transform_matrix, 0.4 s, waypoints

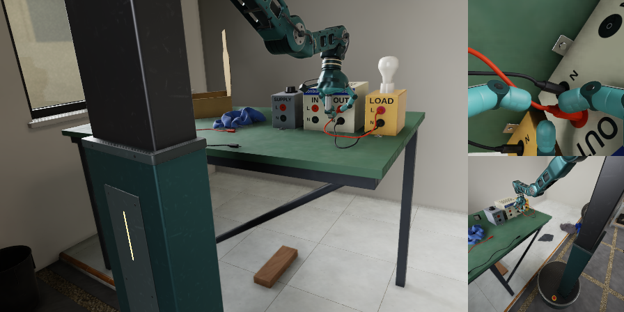R 626 -16 80, 37 4 -93, 92 11 38, 28, tips 0 -24 137, 19 11 136, -18 11 136. Base. Camera -435 -523 305, 70 65 -30, 66 -74 -8
matrix: -0.114 0.920 0.374 0.626 0.993 0.107 0.042 -0.016 -0.002 0.376 -0.926 0.080; gripper: 0.028; thumb: 0.000 -0.024 0.137; index: 0.019 0.011 0.136; middle: -0.018 0.011 0.136
base: 0.000 0.000 0.000

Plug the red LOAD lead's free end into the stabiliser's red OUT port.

matrix: -0.114 0.890 0.441 0.625 0.993 0.109 0.037 -0.016 -0.015 0.442 -0.897 0.083; gripper: 0.027; thumb: 0.000 -0.022 0.137; middle: -0.018 0.010 0.137
